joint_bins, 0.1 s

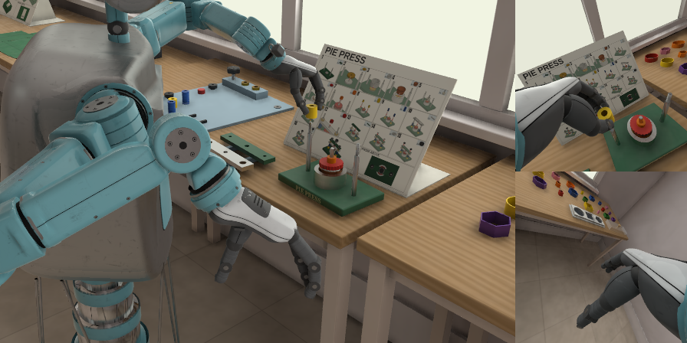R joints 114 128 -78 140 -95 81 -151, 271 -479 222, 0 0 -100, 96 -29 0, 96, tips 15 -12 123, 21 106 124, 4 106 125. L joints 112 65 -101 133 51 -72 112, 499 229 191, 23 -34 -91, -88 -48 -4, 20, tips 16 -28 124, 24 -63 125, 7 -63 126. Torso joints 283. Base. Camera 153 -1137 710, 14 89 -44, 99 -15 1

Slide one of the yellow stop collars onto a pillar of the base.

128 128 128 128 128 128 128 255 128 128 128 128 128 128 128 128 128 127 128 127 128 127 129 127 14 128 128 128 128 128 128 128 128 128 128 128 128 128
